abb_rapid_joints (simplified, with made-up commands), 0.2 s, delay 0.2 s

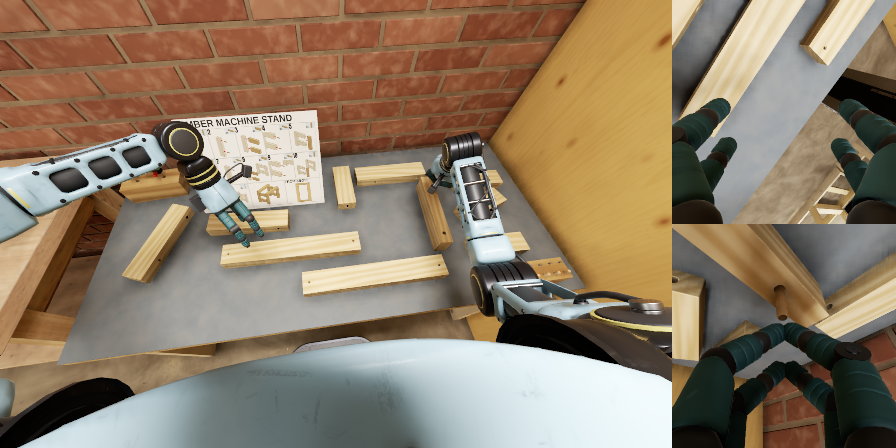R joints 22 19 0 84 3 -82 -47, 580 -407 888, 39 -28 -88, 70 71 8, 0, tips 18 -5 131, 19 6 131, -19 6 131, -19 -5 131. L joints 86 49 -99 96 109 -82 81, 423 173 966, -32 -23 -92, -72 -56 40, 84, tips 19 50 131, 19 -50 131, -19 -49 131, -19 50 131. Torso joints 765. Base. Camera 121 -9 1449, 51 -7 -86, -13 -99 0
T_ROB_R: MoveAbsJ [21.8,19.4,-0.3,84.2,3.0,-82.1,-47.0], v10, fine, tool0;
T_ROB_R: g_MoveTo 0.0;
T_ROB_R: Set_thumb [18.2,-5.1,130.7];
T_ROB_R: Set_index [18.6,5.9,131.1];
T_ROB_R: Set_middle [-18.6,6.4,131.2];
T_ROB_R: Set_ring [-18.6,-4.6,131.2];
T_ROB_L: MoveAbsJ [85.8,49.2,-99.0,96.2,109.2,-81.6,81.2], v10, fine, tool0;
T_ROB_L: g_MoveTo 83.5;
T_ROB_L: Set_thumb [18.7,50.1,131.0];
T_ROB_L: Set_index [18.6,-49.6,131.0];
T_ROB_L: Set_middle [-18.6,-49.5,131.1];
T_ROB_L: Set_ring [-18.6,49.8,130.9];
Set_torso [764.6];
Set_base [0.0,0.0,0.0];

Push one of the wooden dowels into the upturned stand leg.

T_ROB_R: MoveAbsJ [21.3,19.1,-0.6,82.3,2.7,-79.7,-46.6], v40, fine, tool0;
T_ROB_R: g_MoveTo 0.3;
T_ROB_R: Set_thumb [18.2,-2.4,129.3];
T_ROB_R: Set_index [18.6,1.3,128.7];
T_ROB_R: Set_middle [-18.6,1.1,128.8];
T_ROB_R: Set_ring [-18.6,1.0,128.7];
T_ROB_L: MoveAbsJ [85.7,49.1,-99.0,96.1,109.2,-81.6,81.2], v10, fine, tool0;
T_ROB_L: g_MoveTo 83.7;
T_ROB_L: Set_thumb [18.7,50.3,131.0];
T_ROB_L: Set_index [18.6,-49.7,131.0];
T_ROB_L: Set_middle [-18.6,-49.6,131.1];
T_ROB_L: Set_ring [-18.6,49.6,130.9];
